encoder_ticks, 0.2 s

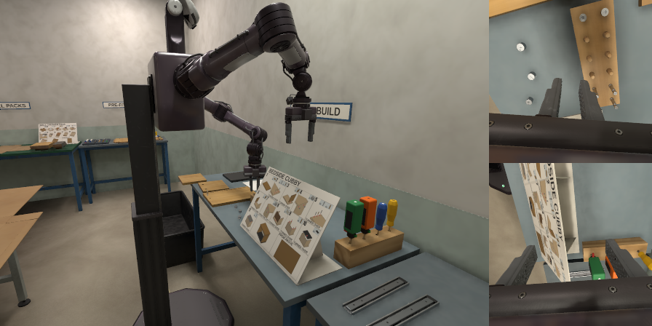R joints 130 57 -127 112 -80 18 50, 445 -292 412, 0 0 -100, 100 0 0, 90. L joints 64 15 -99 81 -69 -22 45, 416 24 114, 0 0 -100, 95 -32 0, 22. Torso joints 926. Base. Camera -139 -1062 556, 40 88 -24, 91 -42 0
3532,2693,603,3322,1133,2256,2617,90,2776,2224,919,2967,1259,1796,2557,22,926,0,0,2048

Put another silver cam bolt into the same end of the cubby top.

3532,2695,603,3323,1133,2256,2616,90,2772,2136,947,2832,1246,1813,2607,22,926,0,0,2048
